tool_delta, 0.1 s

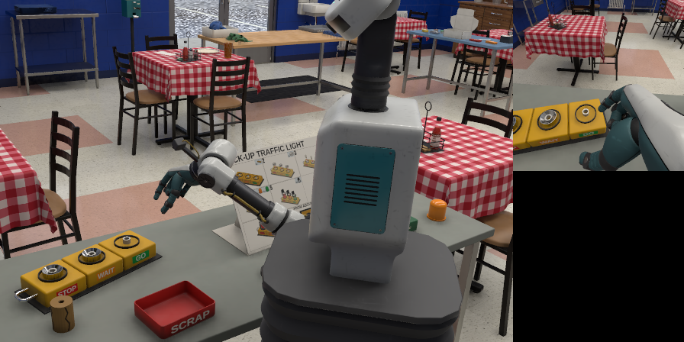R -224 635 1362, -53 82 -21, -38 0 93, 46, tips 15 5 124, 15 88 125, 6 44 74, -10 40 66, -21 39 60. Base. Camera 854, 2 37 93, 100 -4 0

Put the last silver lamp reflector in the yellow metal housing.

R500499500500500500501t500500500i500500500m500500500r500500500l500500500 B476478493
